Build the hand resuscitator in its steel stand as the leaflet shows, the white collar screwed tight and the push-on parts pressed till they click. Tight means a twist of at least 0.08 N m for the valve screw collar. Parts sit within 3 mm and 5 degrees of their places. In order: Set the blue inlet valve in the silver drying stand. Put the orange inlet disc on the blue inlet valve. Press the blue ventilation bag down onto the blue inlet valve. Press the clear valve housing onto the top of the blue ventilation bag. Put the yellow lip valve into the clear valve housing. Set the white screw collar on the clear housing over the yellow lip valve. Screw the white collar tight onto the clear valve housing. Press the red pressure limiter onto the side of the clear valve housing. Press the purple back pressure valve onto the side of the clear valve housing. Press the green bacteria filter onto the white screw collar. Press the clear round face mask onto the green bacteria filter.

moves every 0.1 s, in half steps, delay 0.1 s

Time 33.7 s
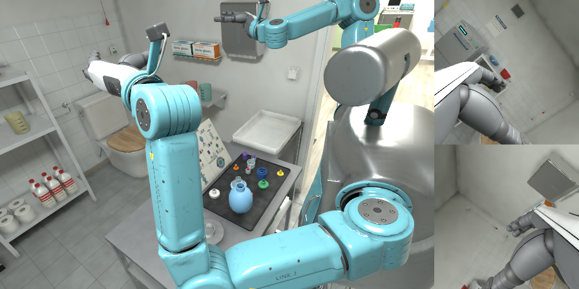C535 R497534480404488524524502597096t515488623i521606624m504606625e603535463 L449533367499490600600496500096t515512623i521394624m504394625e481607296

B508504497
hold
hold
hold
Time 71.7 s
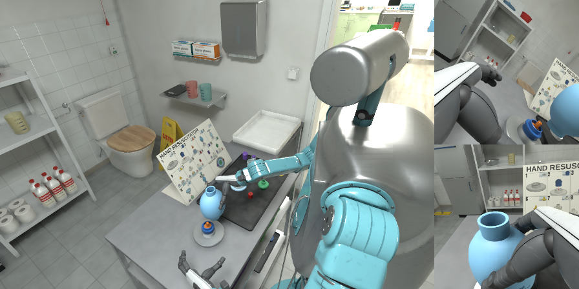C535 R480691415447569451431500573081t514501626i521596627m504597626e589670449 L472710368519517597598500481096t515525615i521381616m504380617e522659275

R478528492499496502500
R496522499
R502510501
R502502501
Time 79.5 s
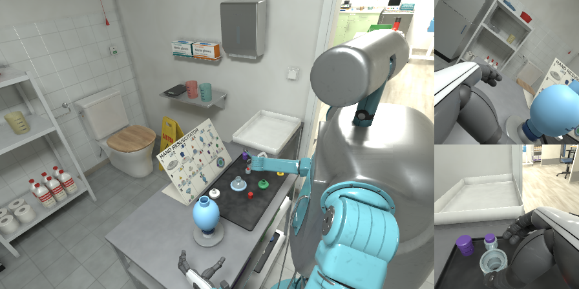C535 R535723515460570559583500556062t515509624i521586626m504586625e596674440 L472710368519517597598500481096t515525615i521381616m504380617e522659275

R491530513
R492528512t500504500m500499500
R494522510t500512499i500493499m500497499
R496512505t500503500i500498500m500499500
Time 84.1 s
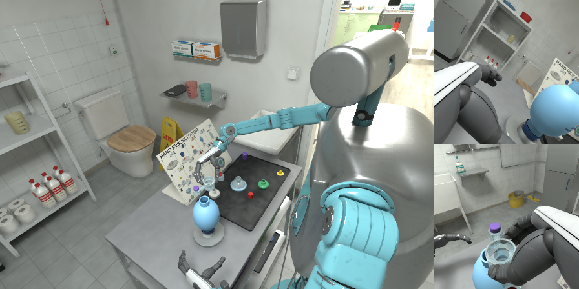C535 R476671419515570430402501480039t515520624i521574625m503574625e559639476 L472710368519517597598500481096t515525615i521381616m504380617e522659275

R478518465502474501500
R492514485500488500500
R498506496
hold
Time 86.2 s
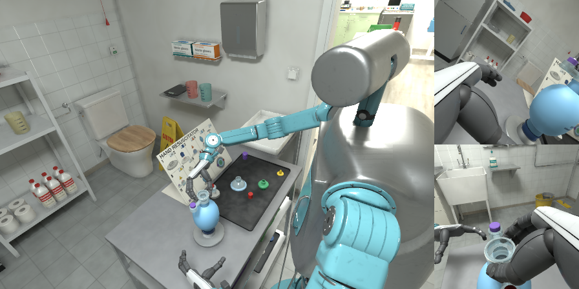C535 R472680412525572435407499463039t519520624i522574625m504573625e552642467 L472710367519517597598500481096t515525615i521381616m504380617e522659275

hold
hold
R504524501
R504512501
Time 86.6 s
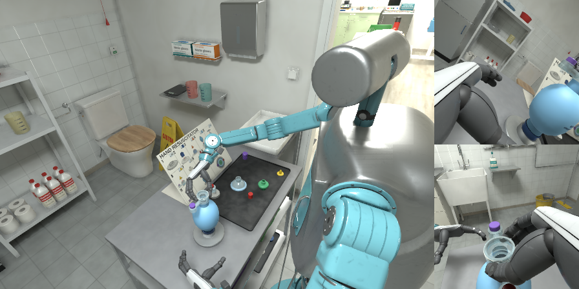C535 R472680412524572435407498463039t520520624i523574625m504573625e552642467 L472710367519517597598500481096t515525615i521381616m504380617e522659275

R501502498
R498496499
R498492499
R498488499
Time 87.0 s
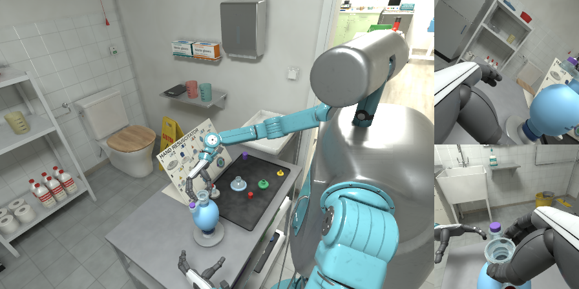C535 R472679412526573436407501463039t517520624i521574625m503574625e552641468 L472710368519517597598500481096t515525615i521381616m504380617e522659275

Rt502529492
hold
hold
R499502502
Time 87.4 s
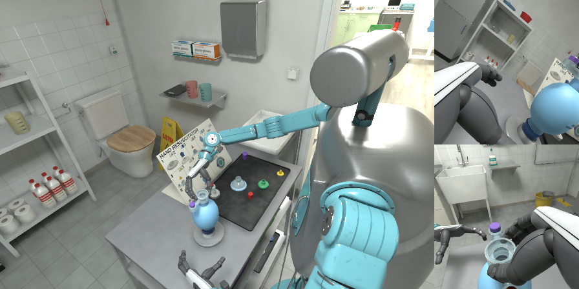C535 R472678412525573436407501463039t517520624i521574625m503574625e552641468 L472710368519517597598500481096t515525615i521381616m504380617e522659275

R500506500t502522495i499485497m501492498
R500506500t501508499i500495499m500497499
Rt500499500i500501500m500501500
Rt500499500i500501500
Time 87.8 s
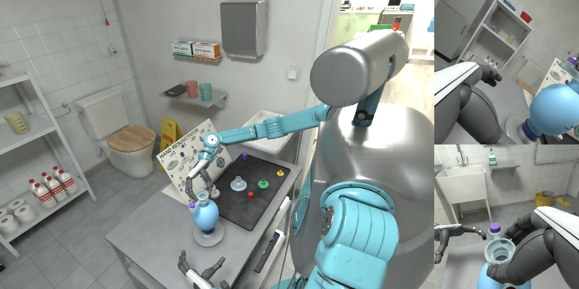C535 R472679412525573436407500464043t517518625i522576625m503575625e552641467 L472710368519517597598500481096t515525615i521381616m504380617e522659275

Rt500499500i500502500m500502500
Rt500499500i500502500m500503500
Rt500495500i500506500m500506500
Rt499493500i500506500m501506500
Rt499495500i500504500
Rt499498500
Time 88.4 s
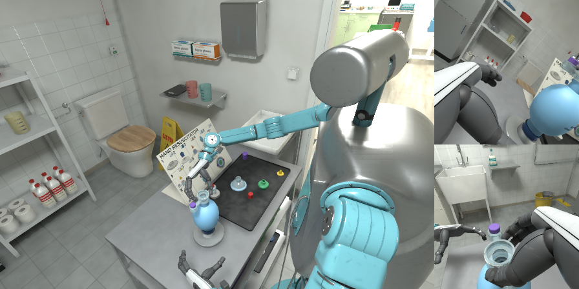C535 R472679412525573436407500464055t516512625i522582625m503581625e552641467 L472710368519517597598500481096t515525615i521381616m504380617e522659275

R500498500e499492504
R498486506
R495472515
R494470516
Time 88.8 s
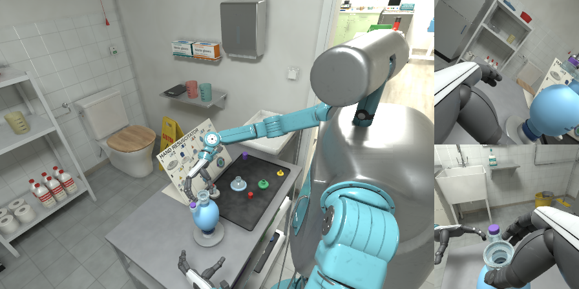C535 R471677413525573436407500464057t516511625i522582625m504582625e551639469 L472710368519517597598500481096t515525615i521381616m504380617e522659275

R494474513
R496484507
hold
hold
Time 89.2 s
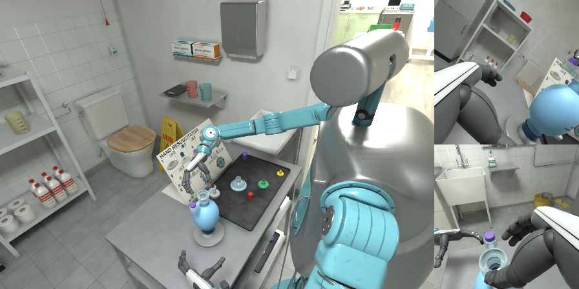C535 R471672415525573436407500464057t516511625i522582625m504582625e551637470 L472710368519517597598500481096t515525615i521381616m504380617e522659275

hold
Ri499501500m500499500
Rt499495501i498507501m500490497
Rt499487500i496515500m501470480
Rt500481499i495519499m502465461
Rt501483498i496515498m502476457
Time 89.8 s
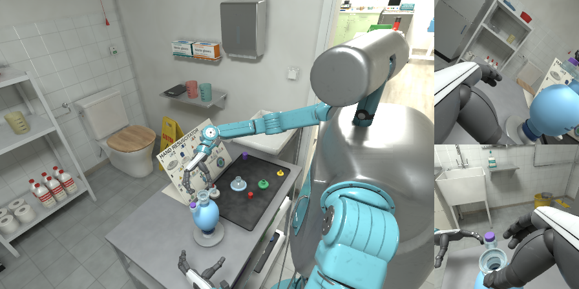C535 R471672415525573436407500464059t515505625i519590626m504568619e551637470 L472710368519517597598500481096t515525615i521381616m504380617e522659275

Ri498508498
Rt500496499
Rm500500496
hold
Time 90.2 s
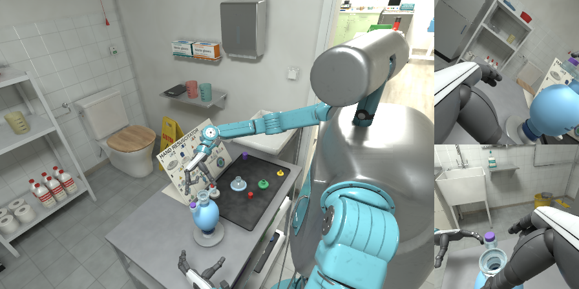C535 R471672415525573436407500464071t515488623i516604624m506544576e551637470 L472710368519517597598500481096t515525615i521381616m504380617e522659275

R511504512500508500500t500505501i500493501
R529510533500520500500t500511501i500488501
R548520557500534500500t500512501i500489500
R562528572500544500500t500513500i500494499
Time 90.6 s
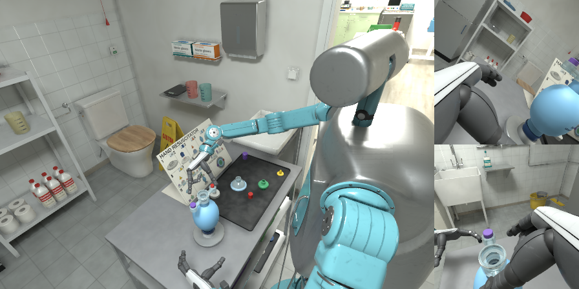C535 R474674419519573434404500473057t515496624i516593627m506544575e561639477 L472710367519517597598500481096t515525615i521381616m504380617e522659275

R571536577500548497500t499512500i499493499
R571538577500548497500t500512500i500489500e619484552
R571538577500548500500t500512500i500489500
R571538577500548500500t500511500i500488500
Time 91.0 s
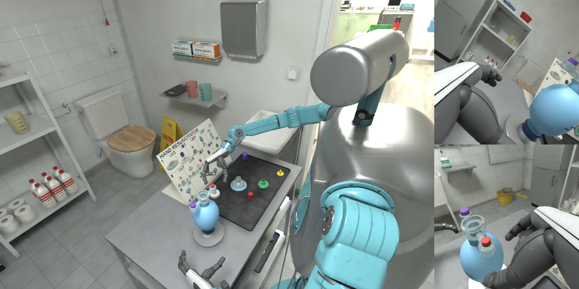C535 R486680434498573432400501504040t515509624i515584625m506544575e581638486 L472710368519517597598500481096t515525615i521381616m504380617e522658275

R571538574501548498500t500509500i500488500
R570538571501548498500t500509500i500495500
R570536569500548500500t500502500i500496500
R571536564500546500500t500503500
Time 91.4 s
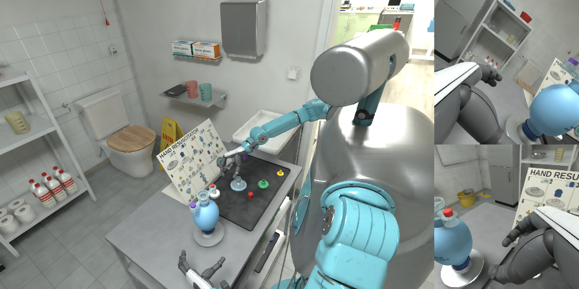C535 R501688450475574437408501539021t515521625i516571626m506544575e603634490 L472710368519517597598500481096t515525615i521381616m504380617e522658275

R574536561501546498500t501506498i501491498m500500499e591512471
R579536558500548497500t500501500i500498500e591512462
R584536556501550498500t500501500i499501500e595522445
R589538553501552498500t500499501e598532423
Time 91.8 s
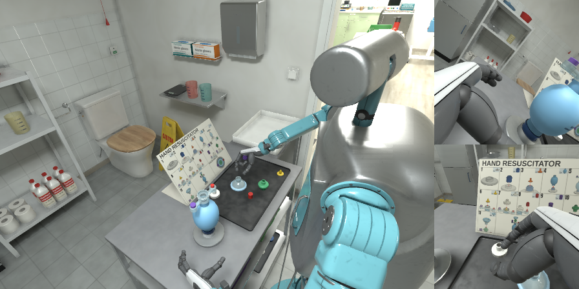C535 R516695464456574449426502567014t516526624i516566625m506544574e623636485 L472710368519517597598500481096t515525615i521381616m504380617e522659275

R593538551501552498500e594538407
R594536550501552498500e586536394
R594538547501552498500e574534387
R596538545501552498500
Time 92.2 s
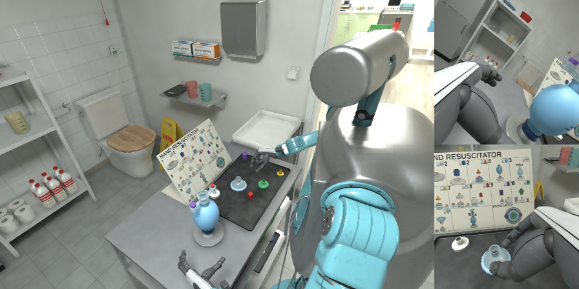C535 R537703477439574472459501591016t515525625i515569625m506544574e646643461 L472710368519517597598500481096t515525615i521381616m504380617e522658275

R597538544501552498500
R595536543500550497500e531522394
R594538541500550497500e517520404
R591538542501550498500e503524405
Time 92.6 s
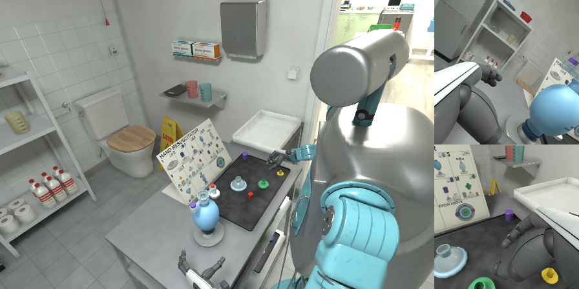C535 R557710487434575496495501600016t515525625i515569625m506544574e653648439 L472710368519517597598500481096t515525615i521381616m504380617e522659275

R587538540501550498500e489528411
R575540538501546498500e478532428
R558542534501538498500
R530542526500526500500
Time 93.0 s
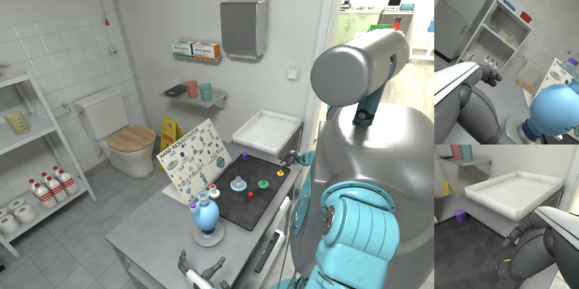C535 R574719497437575519529500596016t515525625i515569625m506544574e650654423 L472710368519517597598500481096t515525615i521381616m504380617e522659275

R511536515500514500500e475524492
R502520507e489510504
hold
hold
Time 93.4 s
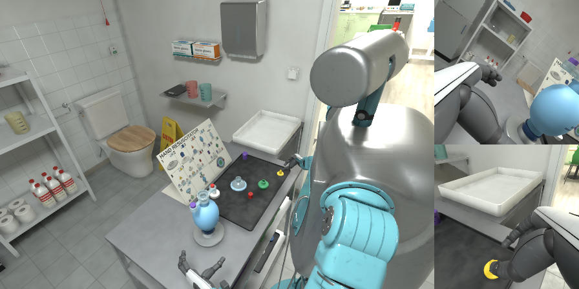C535 R577724500439575525538500593016t515525625i515569625m506544574e646657422 L472710368519517597598500481096t515525615i521381616m504380617e522659275

hold
R495512503e494504510
R490526505t500504500i500498500e487510518
R486534507t500503500e480516514
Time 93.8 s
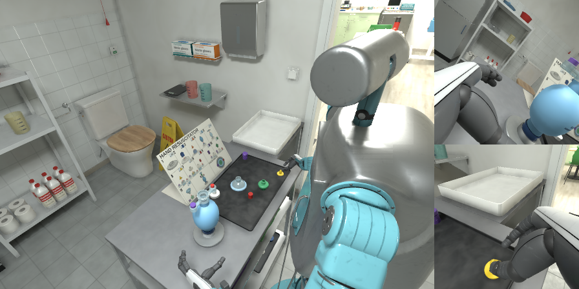C535 R576727501439575525537500593015t515526625i515568625m506544574e645658424 L472710368519517597598500481096t515525615i521381616m504380617e522658275

R485534505t500507499i501494499m500500498e476520506
R486528504t500501500i500499500m500500501e475518502
R490522502t500504499i500497499m500499500e479514500
R494514500t499499500i499500500m500500501e487508500
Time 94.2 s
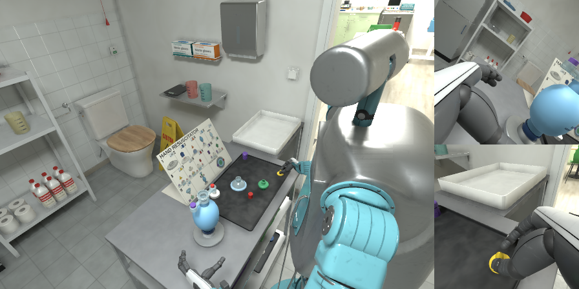C535 R574733501439575525537500593009t516530624i516565625m506544573e641661425 L472710368519517597598500481096t515525615i521381616m504380617e522659275

Rt500502500i500499500e496504502
Rt500505499i500496499m500500498
Rt500501500i500500501m500500501
Rt500503501i500498501
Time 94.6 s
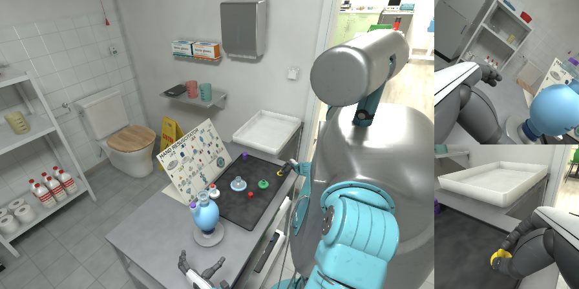C535 R573734501439575524537500593005t515533624i516563624m506543573e640662425 L472710368519517597598500481096t515525615i521381616m504380617e522659275

Rt500502501i500498501
Rt500504500i501494500
Rt500505500i501494500
Rt500502499i500497499
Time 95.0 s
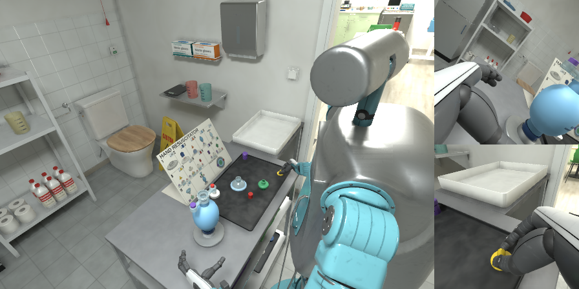C535 R573734501439575524537500593002t515535625i516561626m506543574e640662425 L472710368519517597598500481096t515525615i521381616m504380617e522659275

Rt500506498i500494498m500500498
Rt501508497i501493497m500500497
Ri501493498m500500497
Rm500500497
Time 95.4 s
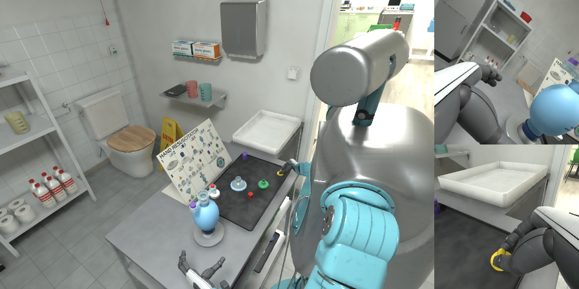C535 R573734501439575524537500593001t515536624i516560626m506544572e640662425 L472710368519517597598500481096t515525615i521381616m504380617e522659275

Rt500507498m500500497
Rm500500497
hold
R498496499m500500497
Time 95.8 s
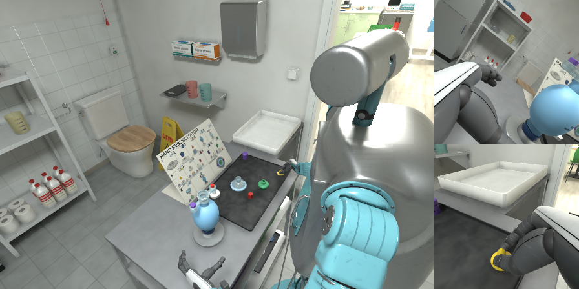C535 R573734501439575524537500593001t515536624i516560626m506544569e640662425 L472710368519517597598500481096t515525615i521381616m504380617e522659275

R492476493500498500500
R482454484500492500500
R462442467500486500500t501507498m500501498
R442440450500480500500e525480514
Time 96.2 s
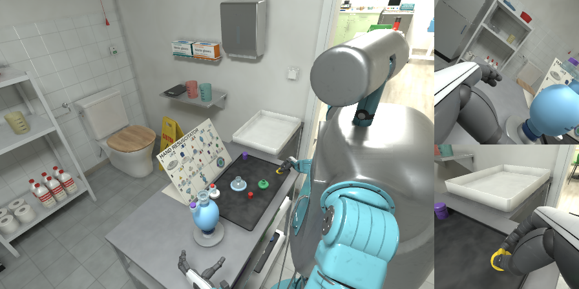C535 R570727499438575522534500594001t515536624i516560626m506544566e643660426 L472710368519517597598500481096t515525615i521381616m504380617e522659275

R433442443500476500500e518484519
R430444440500476500500e511490520
R430446437500476500500e503496521
R427448437499476502500e498500524
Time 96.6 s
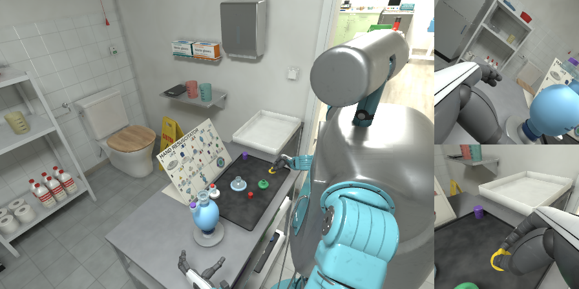C535 R556715486436576512518500598002t515536624i516560626m506545565e646657429 L472710368519517597598500481096t515525615i521381616m504380617e522659275

R429448439499474502500e491504526
R429448439500474500500e484508528
R429448439500474500500e475512532
R427448437499476502500e468518531
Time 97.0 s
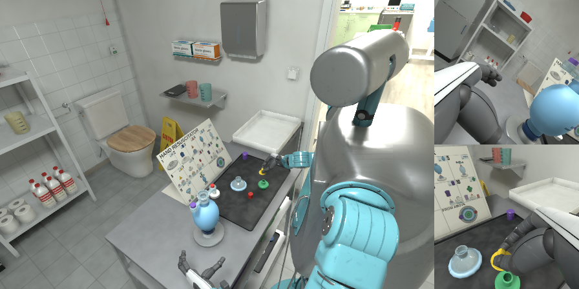C535 R541704472435576500500500600002t515536624i516560626m506545565e644658434 L472710368519517597598500481096t515525615i521381616m504380617e522659275

R429448439499476502500e460522529
R429448439500476500500e451526529
R429448439500474500500
R429448439500474500500
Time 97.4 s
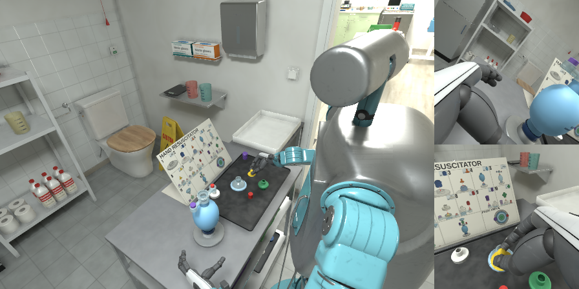C535 R525692458436576488482500598002t515536624i516560626m506545565e635663440 L472710368519517597598500481096t515525615i521381616m504380617e522659275

R427448437499474502500
R427448437499476502500e416528515
R427448437500476500500e409524514
R427448437500476500500e403520509
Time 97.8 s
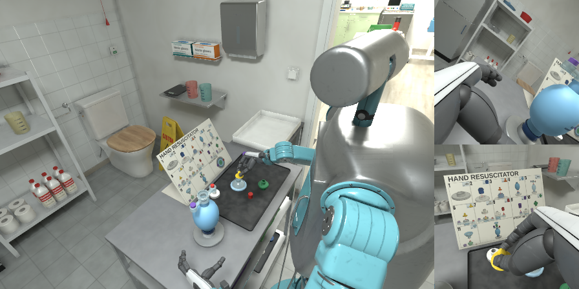C535 R510681444438575477464500593002t515536624i516560626m506545565e619669443 L472710368519517597598500481096t515525615i521381616m504380617e522659275

R429448439500474500500
R427446437499474502500
R427448437497476500500
R427448437498476499500
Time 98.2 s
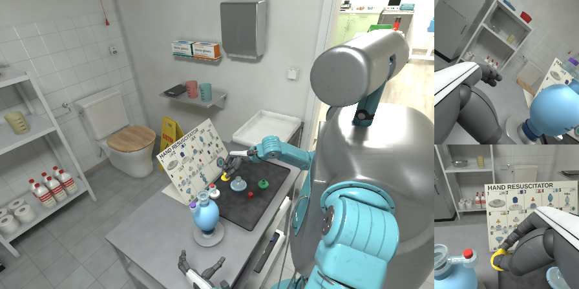C535 R494670430444575466448500585002t515536624i516560626m506545565e598673444 L472710368519517597598500481096t515525615i521381616m504380617e522659275

R426454436500474500500e396480508
R426464436499474502500e405470524
R437492448499478502500e431470531
R450520460499484502500e463480521
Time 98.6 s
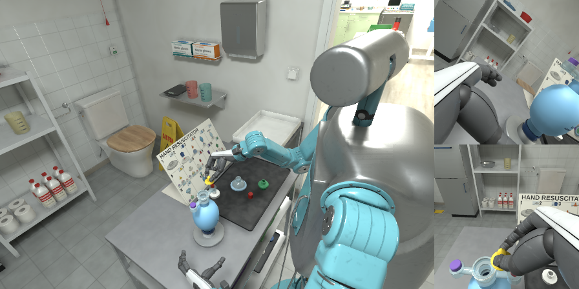C535 R478662415452575455432500573002t515536624i516560626m506545565e572667446 L472710368519517597598500481096t515525615i521381616m504380617e522659275

R474540478499490502500e495494509
R491542492
R500528500
R502510501500500500500
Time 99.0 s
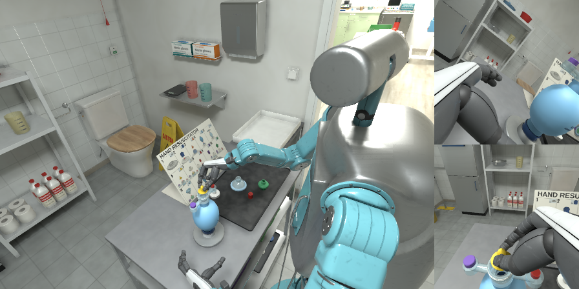C535 R474669412454575452428500570002t515536624i516560626m506545565e572667447 L472710368519517597598500481096t515525615i521381616m504380617e522659275

hold
hold
R500506497502500501500
R500512494503500503500
R498514496503500503500
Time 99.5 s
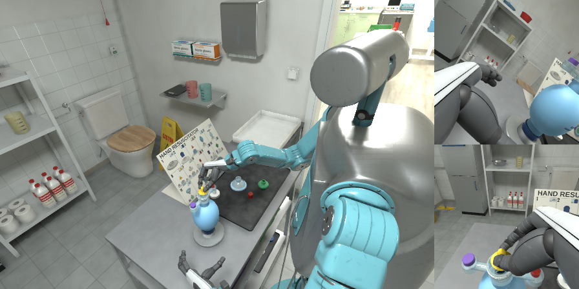C535 R474670412454575453428500570002t515536624i516560626m506545565e573667447 L472710368519517597598500481096t515525615i521381616m504380617e522659275

R498514499
R500516500
R500518500
R500514500
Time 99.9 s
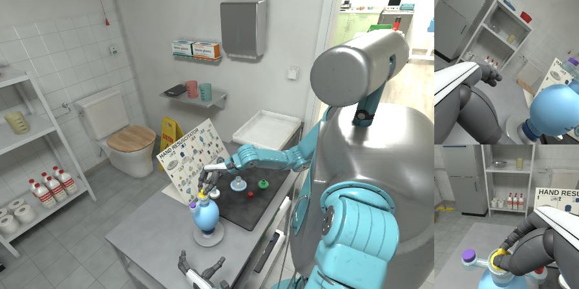C535 R474673411453575454428498570002t515536624i516560626m506545565e575668446 L472710368519517597598500481096t515525615i521381616m504380617e522659275

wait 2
Rt501505499i501494498
Rt500502500i500498500
Rt500499500i500501500
Rt500499500i500501500
Rt500498500i500502500
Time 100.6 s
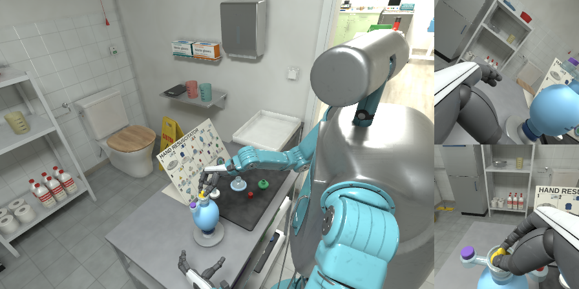C535 R474674411453575454428498570003t516535625i516561626m506545565e575669446 L472710368519517597598500481096t515525615i521381616m504380617e522659275

Rt500497500i500503500
Rt499495500i499505500
Rt499494500
Ri499506500
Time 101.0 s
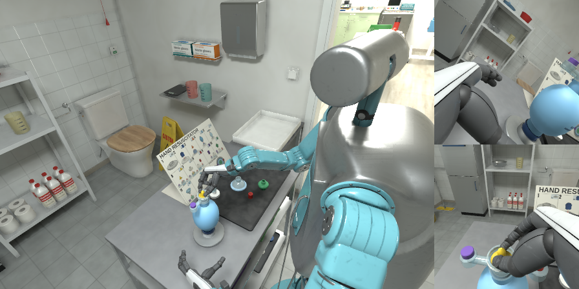C535 R474674411453575454428498570004t516534624i516562625m506545565e575669446 L472710368519517597598500481096t515525615i521381616m504380617e522659275

Rt499493500
R502498501t499493501i499507501
R506486505t499492501
R509474511t499494502i499503501m500499509
